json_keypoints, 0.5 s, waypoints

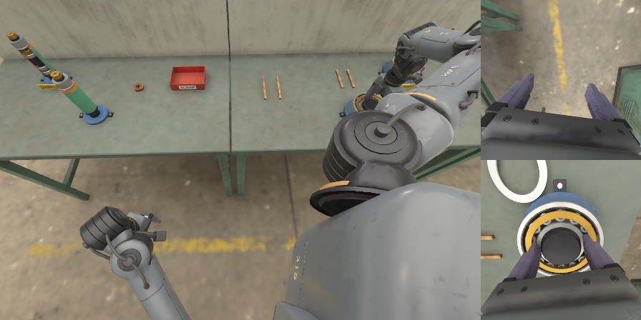R -190 -779 70, 0 0 -100, -46 89 0, 77. L 462 -35 85, 0 0 -100, 0 100 0, 94. Base. Head -73 64. Camera 178 -59 737, 12 -42 -90, -96 -29 0
{"right": {"points": [-189.8, -779.6, 189.7, -167.4, -822.3, 69.6, -212.3, -736.5, 69.8]}, "left": {"points": [461.6, -35.4, 205.0, 461.6, 21.5, 84.9, 461.5, -92.5, 85.0]}, "base": [0.0, 0.0, 0.000], "head": [-1.281, 1.118]}

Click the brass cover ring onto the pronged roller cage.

{"right": {"points": [-188.6, -778.1, 188.8, -166.2, -820.8, 68.7, -211.1, -734.8, 69.0]}, "left": {"points": [462.0, -35.2, 204.9, 462.0, 21.8, 84.9, 462.0, -92.2, 84.9]}, "base": [0.0, -0.2, 0.000]}
